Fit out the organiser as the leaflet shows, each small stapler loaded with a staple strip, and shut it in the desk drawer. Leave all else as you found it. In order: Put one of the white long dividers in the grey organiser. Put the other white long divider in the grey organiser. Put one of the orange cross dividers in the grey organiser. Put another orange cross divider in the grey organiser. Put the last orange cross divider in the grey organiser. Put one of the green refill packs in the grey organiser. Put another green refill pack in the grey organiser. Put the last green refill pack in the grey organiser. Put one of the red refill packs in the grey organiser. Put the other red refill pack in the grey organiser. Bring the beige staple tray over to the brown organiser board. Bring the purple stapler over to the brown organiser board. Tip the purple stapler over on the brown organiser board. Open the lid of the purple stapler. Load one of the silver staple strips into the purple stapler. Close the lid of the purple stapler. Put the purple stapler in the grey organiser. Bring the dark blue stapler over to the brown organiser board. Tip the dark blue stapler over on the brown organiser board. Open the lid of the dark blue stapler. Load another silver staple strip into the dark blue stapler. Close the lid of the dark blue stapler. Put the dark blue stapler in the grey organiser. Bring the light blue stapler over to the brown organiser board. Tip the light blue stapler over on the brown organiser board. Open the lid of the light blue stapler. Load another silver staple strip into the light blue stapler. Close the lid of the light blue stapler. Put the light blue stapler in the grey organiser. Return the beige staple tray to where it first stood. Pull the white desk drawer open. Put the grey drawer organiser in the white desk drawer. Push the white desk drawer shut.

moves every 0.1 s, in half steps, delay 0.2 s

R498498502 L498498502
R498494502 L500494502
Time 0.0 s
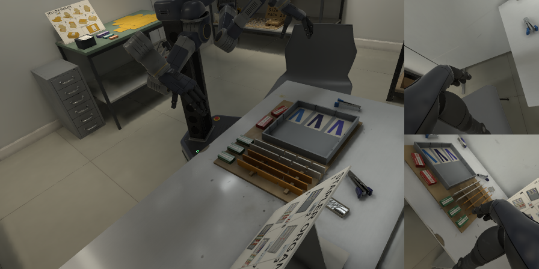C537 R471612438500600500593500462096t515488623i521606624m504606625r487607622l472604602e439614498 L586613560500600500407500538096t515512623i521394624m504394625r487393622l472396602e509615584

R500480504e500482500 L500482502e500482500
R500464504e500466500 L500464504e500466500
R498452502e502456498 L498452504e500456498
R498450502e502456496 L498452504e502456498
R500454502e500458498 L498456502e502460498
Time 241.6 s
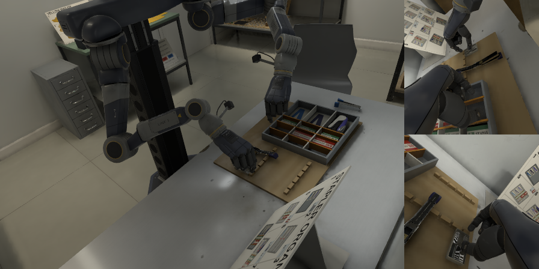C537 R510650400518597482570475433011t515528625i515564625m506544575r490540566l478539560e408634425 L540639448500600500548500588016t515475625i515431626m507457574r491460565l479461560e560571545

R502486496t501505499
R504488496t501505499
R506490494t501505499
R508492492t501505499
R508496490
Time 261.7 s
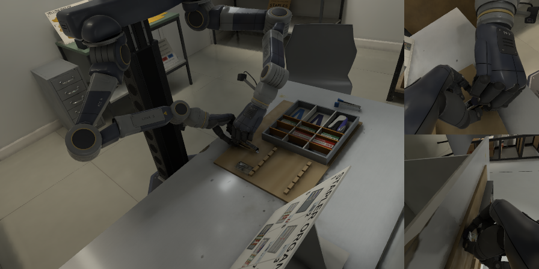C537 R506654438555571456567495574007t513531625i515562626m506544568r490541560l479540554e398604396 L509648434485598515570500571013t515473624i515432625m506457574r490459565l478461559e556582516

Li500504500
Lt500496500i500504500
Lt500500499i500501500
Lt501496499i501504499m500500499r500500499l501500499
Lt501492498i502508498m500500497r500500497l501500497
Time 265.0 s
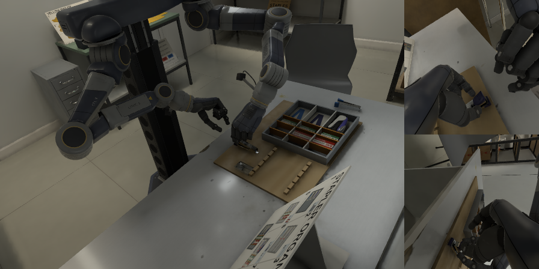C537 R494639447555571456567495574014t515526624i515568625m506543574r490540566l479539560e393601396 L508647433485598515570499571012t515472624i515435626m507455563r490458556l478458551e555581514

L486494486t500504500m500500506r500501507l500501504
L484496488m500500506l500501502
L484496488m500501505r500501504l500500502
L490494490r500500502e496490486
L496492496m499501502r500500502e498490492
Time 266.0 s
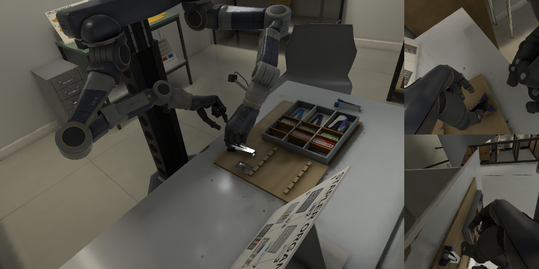C537 R494639447555571456567495574014t515526624i515568625m506543574r490540566l479539560e393601396 L505645427490599510565499576021t515479624i515428626m506457574r490460566l478460559e555576511

L516502500488484486500l501501501e506462510
L508500502492490492500
hold
hold
L498512502500502500500
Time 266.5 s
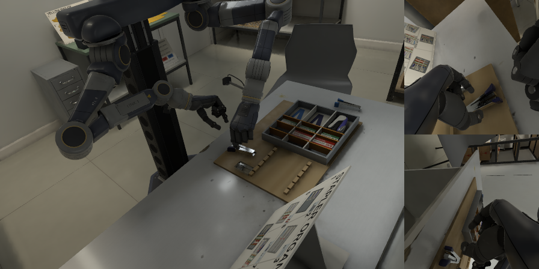C537 R494639447555571456567495574014t515526624i515568625m506543574r490540566l479539560e393601396 L509645427500600500554500584022t515479624i515428626m506457574r490460566l479461560e557570514

L496526502
L496530502
L498526502500500498500
L498514502
L498504502500500500500
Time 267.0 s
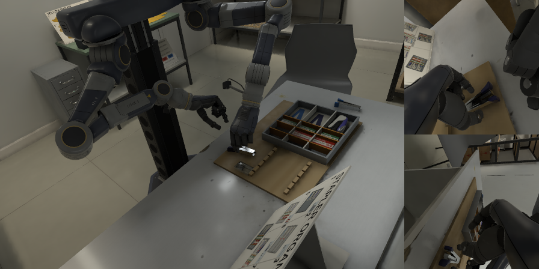C537 R494639447555571456567495574014t515526624i515568625m506543574r490540566l479539560e393601396 L508651427500600500555500583022t515479624i515428626m506457574r490460566l479461560e556574513

hold
Lt500496500i499505500
Lt500495500i499506500
Lt500495500i500506500
Lt500496500i501507500
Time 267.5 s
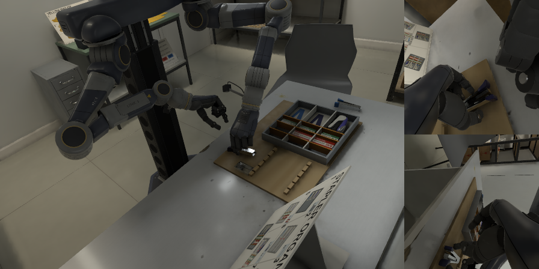C537 R494639447555571456567495574014t515526624i515568625m506543574r490540566l479539560e393601396 L508652427500600500555500583018t515476624i515430626m506457574r490460566l479461560e556574513

Lt500496500i501507500
Lt500496500i501507500
Lt500499500i500504499
Lt500497499i500506498m500500498r500500498l500500498
Lm500500497r500500497
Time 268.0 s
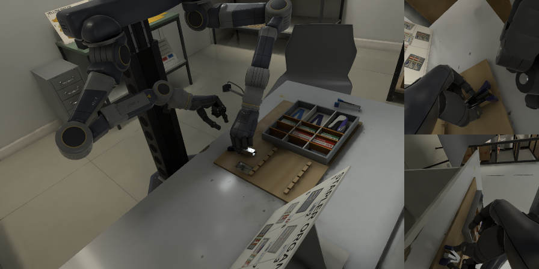C537 R494639447555571456567495574014t515526624i515568625m506543574r490540566l479539560e393601396 L508652427500600500555500583010t515472625i516437627m506457574r490460566l479461560e556574513

Li501504499m500500497l500500498
Lm500500497r500499498l500499498
hold
hold
L500478502
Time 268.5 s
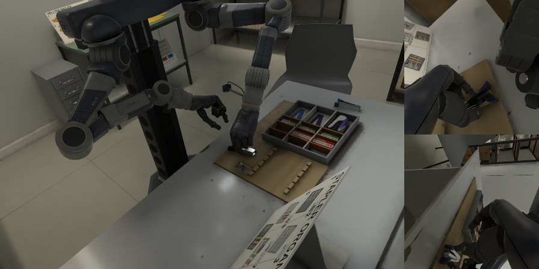C537 R494639447555571456567495574014t515526624i515568625m506543574r490540566l479539560e393601396 L508652427500600500555500583010t515472624i516438626m507456570r490459563l479460557e556574513

L502458504e504470506
L514444508500494500500
L530440514500484500500
L554458521500468502500
L574484529500452502500e509454550
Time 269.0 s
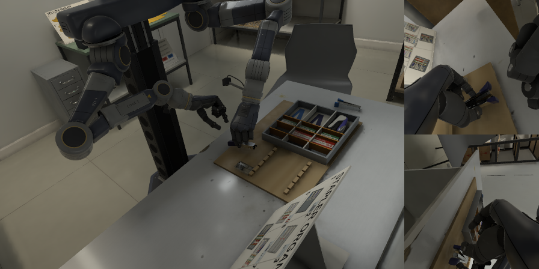C537 R494639447555571456567495574014t515526624i515568625m506543574r490540566l479539560e393601396 L511643428500600500552500585010t515473624i516438626m507456570r490459562l478460556e557566517

L586498535500446502500e505446550
L590498535500446502500
L590498535500444502500
L590500537500444502500
L590500537500446502500e498480536
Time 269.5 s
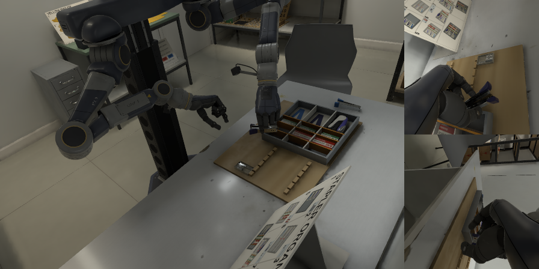C537 R494639447555571456567495574014t515526624i515568625m506543574r490540566l479539560e393601396 L533639436498600500508500600010t515473624i516438626m507456570r490459562l478460556e558553530

L590498537500444502500e498488532
L590498535500444502500e500500532
L590498535500444502500e500504526
L590498535500444502500e500506522
L588498535500446500500e500506516
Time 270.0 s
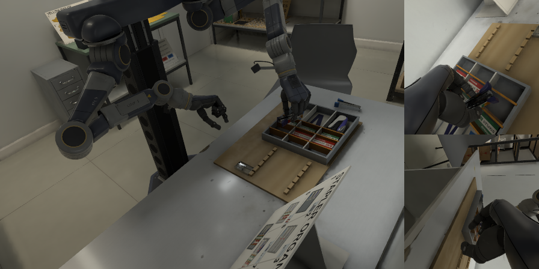C537 R494639447555571456567495574014t515526624i515568625m506543574r490540566l479539560e393601396 L559639446496600498456500590010t515473624i516438626m507456570r490459562l478460556e558551540

L576502531500452500500e502510508
L560506523500462500500e504514502
L534514514500478500500e504516496
L510518506e502512492
L498512500e502508494
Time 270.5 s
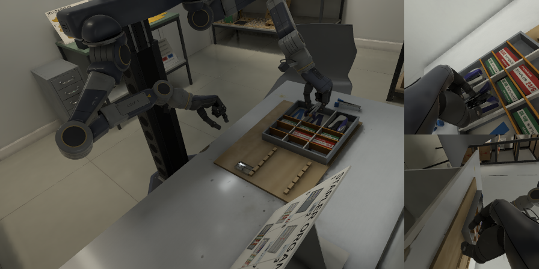C537 R494639447555571456567495574014t515526624i515568625m506543574r490540566l479539560e393601396 L580640454496600496422499562010t515473624i516438626m507456570r490459562l478460556e559554543

hold
hold
L498498502t502496499i500503499m500500499r500500499
L498498502500500502500
L500504502492502508500
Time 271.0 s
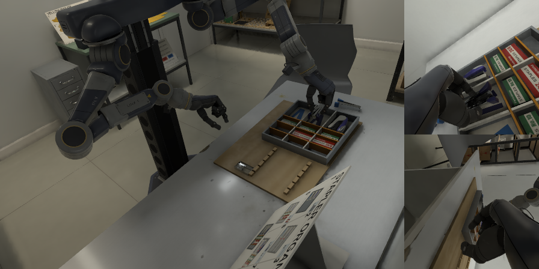C537 R494639447555571456567495574014t515526624i515568625m506543574r490540566l479539560e393601396 L580643454496600496421500562010t515473624i516438626m507456570r490459562l478460556e559555542

L502510504484502516500
L502514506480502520500
L502512506478502520500t499496499
L502512504478504520500
L502512504480502518500
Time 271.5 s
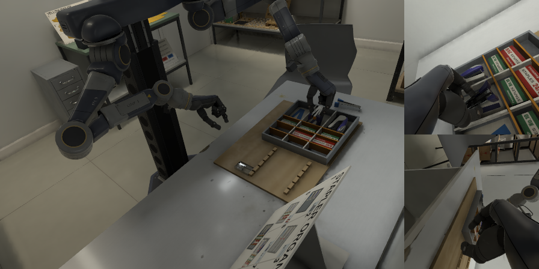C537 R494639447555571456567495574014t515526624i515568625m506543574r490540566l479539560e393601396 L580646454484597485422497563010t516472624i515438626m507456569r490459562l478460556e559561550

L500512502488500510500e498528516
L498510502e500512502
L496512500e502508492
L498512500500500500500t500497499i500503499e502508492
Lt500499500i500501500e500502498
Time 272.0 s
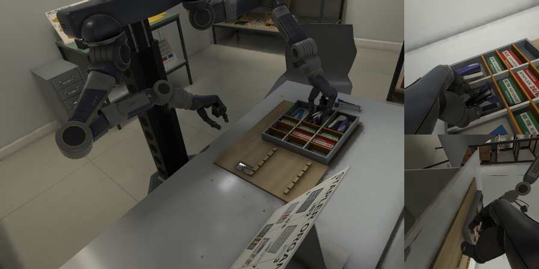C537 R494639447555571456567495574014t515526624i515568625m506543574r490540566l479539560e393601396 L580649454474593474424496564010t515472624i515438626m507456569r490459562l478460556e558567554

L498498502t500501500i500499500
L498486502t500502500i500498500
L498472500
L498448500i500498500m500500501r500500501
L498430500t500498500m500500502r500500502l500500502e494460512
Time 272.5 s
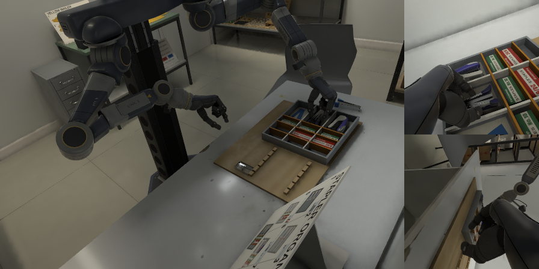C537 R494639447555571456567495574014t515526624i515568625m506543574r490540566l479539560e393602396 L580648454473593474424496564012t515474624i515436626m507456569r490459562l478460556e558566554

L498452502m500501503e496472508
L496484500m500501503r500500502e500496500
L498498500m500500502r500500502l500500501e500502500
Lm499499502e500500500
Lr500501501
